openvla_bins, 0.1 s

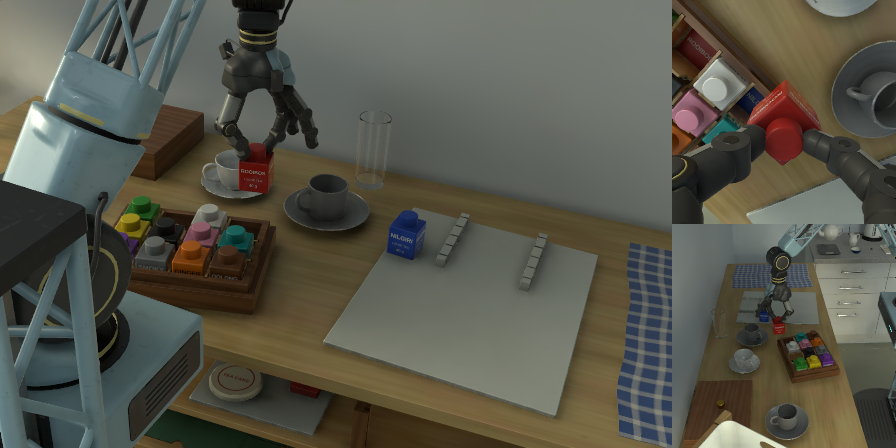R -135 -136 1448, -6 85 53, 80 -28 54, 26, tips 0 -25 175, 30 95 176, 0 23 177, -30 95 176. Base. Camera 849, 7 -85 -53

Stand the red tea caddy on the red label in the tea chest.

108 130 123 129 127 127 18 128 128 128 128 128 128 128 128 128 128 128 128 128 128 128
